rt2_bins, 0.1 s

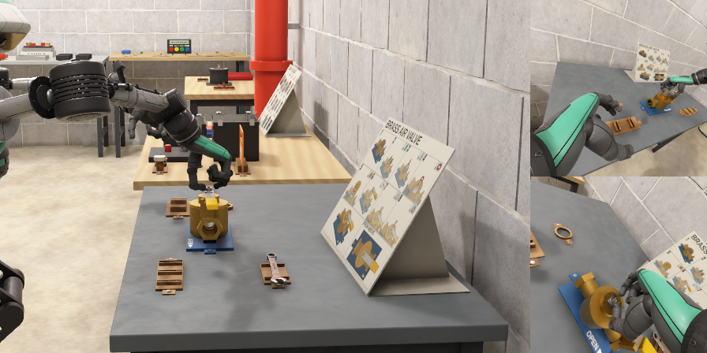R 559 -93 107, 0 -1 -100, 96 28 0, 10, tips 17 29 107, 18 64 108, 7 44 71, -10 41 62, -21 40 57. L 479 309 173, -20 -78 -59, -97 25 1, 67, tips 15 -6 124, 23 -87 125, 6 -88 125, -10 -41 66, -21 -39 59. Base. Camera 197 -1937 534, 25 95 -20, 97 -25 0

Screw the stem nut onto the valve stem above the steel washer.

0 128 128 128 129 128 160 229 128 128 128 128 128 128 128 128 128 128 128 128 128 128 129 128 128 128 128 128 128 78 128 128 128 128 128 128 128 128 128 128 128 128 128 128 128 128 128 128
